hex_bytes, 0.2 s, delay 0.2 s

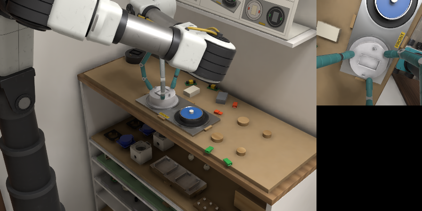R -1 762 1259, 0 100 0, -84 0 -54, 70, tips 0 -41 198, 36 21 198, -36 21 198. Base. Camera 1688, -1 55 84, 100 2 0

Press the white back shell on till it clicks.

80F80985C800800800984800800800800800800800800800800800800
